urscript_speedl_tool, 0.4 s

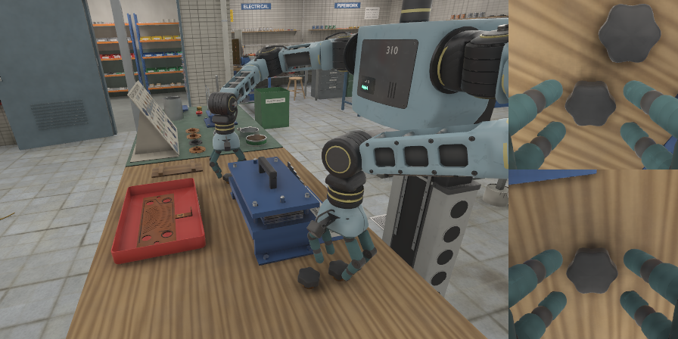R -97 398 878, 1 100 0, -99 1 -15, 44, tips 19 -30 131, 19 30 131, -19 30 131, -19 -30 131. L 150 398 445, 1 100 0, -66 0 75, 43, tips 18 29 130, 19 -30 131, -19 -30 131, -19 30 131. Base. Camera 1291, -1 41 91, 100 3 0

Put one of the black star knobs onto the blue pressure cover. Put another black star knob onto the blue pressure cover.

speedl(in_tool([0.000, -0.001, 0.013, -0.01, 0.00, -0.01]), a=5) # right
rq_move(159) # right
set_thumb([0.000, 0.007, 0.002]) # right
set_index([0.000, -0.007, -0.002]) # right
set_middle([0.000, -0.007, -0.002]) # right
set_ring([0.000, 0.007, -0.001]) # right
speedl(in_tool([0.000, -0.001, 0.014, 0.00, 0.00, 0.00]), a=5) # left
rq_move(160) # left
set_thumb([0.000, -0.006, 0.000]) # left
set_index([0.000, 0.008, 0.000]) # left
set_middle([0.000, 0.006, 0.000]) # left
set_ring([0.000, -0.006, 0.000]) # left
set_base([0.000, 0.000, 0.000])
